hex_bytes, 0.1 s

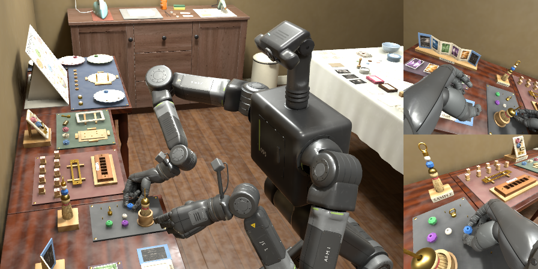R -187 888 1138, -33 77 -55, -86 0 51, 7, tips 15 30 124, 15 60 125, 6 44 74, -10 40 65, -22 39 59. L -60 754 926, -54 57 62, 75 0 66, 27, tips 15 -18 124, 15 -75 125, 6 -44 75, -10 -40 66, -21 -39 59. Base. Camera 1708, 2 48 88, 100 -4 0

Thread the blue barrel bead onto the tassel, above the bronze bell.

81D7F47DD800800800FFF800800800800800800800800800800800800800800800800800800800800800B9A800800800800800800800800800800800800800800800800800800
